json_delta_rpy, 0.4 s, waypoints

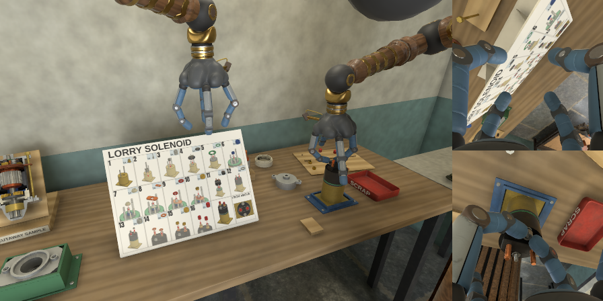R 437 -28 140, -3 -5 -100, -41 -91 6, 10, tips 0 -14 162, 137 0 164, 1 16 163, -137 0 165. L 505 384 319, 0 0 -100, -17 -99 0, 83, tips 0 51 179, 52 0 179, 0 -51 178, -52 0 179. Base. Camera -191 553 569, 86 -28 -43, -32 -95 -3

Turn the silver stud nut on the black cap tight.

{"right": {"position": {"x": -0.3, "y": 1.3, "z": -0.2}, "rotation": {"roll": 4.6, "pitch": -1.7, "yaw": 39.0}, "grip": 0.08, "thumb": {"thumb_x": 0.0, "thumb_y": -2.2, "thumb_z": -0.9}, "index": {"index_x": 0.4, "index_y": 0.0, "index_z": -0.2}, "middle": {"middle_x": -1.0, "middle_y": 2.6, "middle_z": -0.2}, "ring": {"ring_x": 0.0, "ring_y": 0.0, "ring_z": 0.1}}, "left": {"position": {"x": 0.0, "y": 0.2, "z": -0.1}, "index": {"index_x": -0.5, "index_y": 0.0, "index_z": -0.1}, "middle": {"middle_x": 0.0, "middle_y": 0.2, "middle_z": 0.0}, "ring": {"ring_x": -0.1, "ring_y": 0.0, "ring_z": -0.1}}, "base": {"forward": 0.0, "left": -0.1, "turn_left": 0.0}}
